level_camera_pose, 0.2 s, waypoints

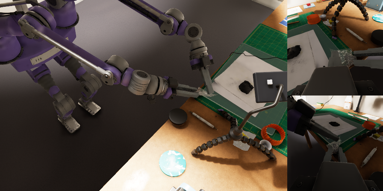R 199 741 552, 92 39 10, 10 0 -99, 17. L 264 741 561, 29 57 -77, -94 0 -35, 0. Camera 762, 0 81 59, 100 0 0
R550685388592539510510500401017 L566685390529557423406500465000

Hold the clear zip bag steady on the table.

R550686388591539510510500401013 L567686390529558424407500464002
